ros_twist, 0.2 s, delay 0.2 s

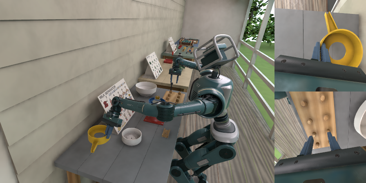R 329 -399 921, -1 0 -100, 100 0 -1, 44. L 575 486 838, 11 49 -86, 98 -21 1, 5. Base. Camera 154 1232 1497, 29 -87 -40, -94 -33 4

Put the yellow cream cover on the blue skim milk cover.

right_twist: {linear: {x: 0.000, y: 0.000, z: 0.000}, angular: {x: 0.00, y: 0.00, z: 0.00}}
right_gripper: {position: 0.044}
left_twist: {linear: {x: -0.032, y: -0.106, z: 0.046}, angular: {x: 0.01, y: 0.00, z: 0.69}}
left_gripper: {position: 0.000}
cmd_vel: {linear: {x: 0.000, y: 0.000}, angular: {z: 0.00}}
